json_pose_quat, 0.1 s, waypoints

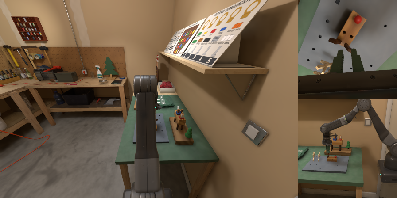R 651 -51 123, 0 0 -100, -62 78 0, 16. Base. Camera -76 -2 693, 88 -2 -47, -2 -100 0
{"arm": {"position": [0.651, -0.051, 0.123], "rotation": [0.001, -0.330, 0.944, 0.000], "gripper": 0.016}, "base": [0.000, 0.000, 0.000]}

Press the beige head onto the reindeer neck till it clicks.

{"arm": {"position": [0.643, -0.060, 0.127], "rotation": [0.001, -0.145, 0.989, 0.000], "gripper": 0.056}}
